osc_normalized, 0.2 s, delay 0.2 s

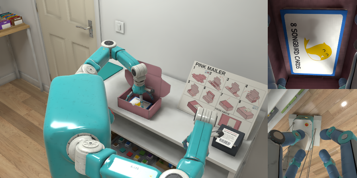R 463 -224 164, 0 14 -99, -69 -71 -10, 36, tips 0 -24 123, 25 0 123, 0 25 123, -25 0 123. L 344 310 47, 4 3 -100, 2 -100 -3, 126, tips 0 80 119, 80 0 119, 0 -80 119, -80 0 119. Base. Camera 90 -889 968, 15 81 -56, 98 -17 1

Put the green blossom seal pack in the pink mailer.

[0.000, 0.000, 0.000, 0.000, 0.000, 0.000, 0.43, 0.000, 0.000, 0.000, 0.000, 0.000, 0.000, 0.000, 0.000, 0.000, 0.000, 0.000, 0.000, -0.048, -0.051, 0.145, 0.000, 0.000, 0.000, -1.00, 0.000, -0.002, 0.006, -0.004, 0.000, 0.006, 0.000, 0.005, 0.006, 0.005, 0.000, 0.006, 0.000, 0.000, 0.000]
